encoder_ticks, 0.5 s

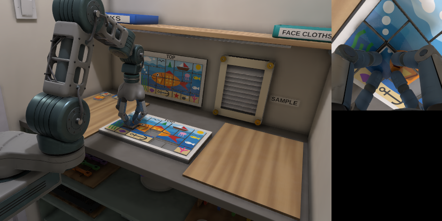R joints 67 -71 14 110 0 55 95, 479 -131 51, 0 0 -100, -3 -100 0, 28, tips 0 -24 155, 23 0 155, 0 23 155, -24 0 156. Torso joints 537. Base. Camera -266 -631 455, 84 40 -37, 45 -89 6
2814,1239,2208,3303,2051,2679,3133,28,0,-24,155,23,0,155,0,23,155,-24,0,156,537,0,0,2048

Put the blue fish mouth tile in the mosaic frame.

2813,1238,2218,3311,2051,2662,3133,13,0,-14,151,5,0,147,0,7,147,-6,0,147,537,0,0,2048
